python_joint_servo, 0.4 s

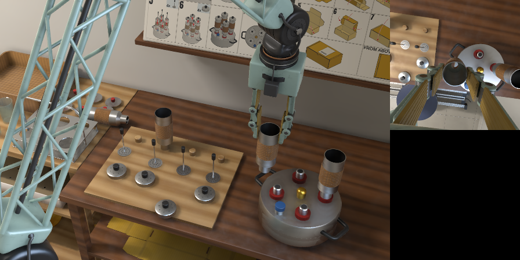R joints 34 24 109 5 44 -37, 620 -375 295, 8 1 -100, 1 -100 -1, 55. Torso joints 72. Camera -392 -537 1145, 72 27 -64, 34 -94 0
arm.servo_j([0.593, 0.412, 1.901, 0.080, 0.771, -0.653])
arm.gripper.move(0.055)
torso.move(0.072)

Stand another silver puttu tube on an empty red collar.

arm.servo_j([0.735, 0.416, 1.866, 0.063, 0.808, -0.780])
arm.gripper.move(0.042)
